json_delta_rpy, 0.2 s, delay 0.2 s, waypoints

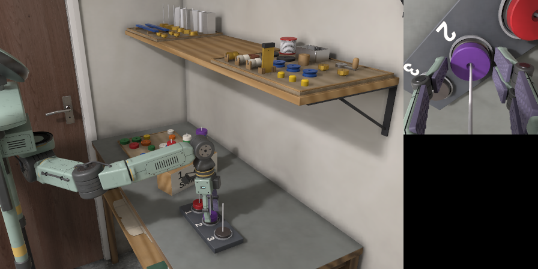R 721 -430 60, 7 -8 -99, 68 73 -1, 58. Base. Camera 206 -1404 822, 41 82 -39, 89 -45 -2

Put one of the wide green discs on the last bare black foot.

{"arm": {"position": {"x": -0.2, "y": 0.4, "z": 34.6}, "rotation": {"roll": -0.1, "pitch": -0.3, "yaw": 0.5}}, "base": {"forward": 0.0, "left": -0.3, "turn_left": 0.0}}
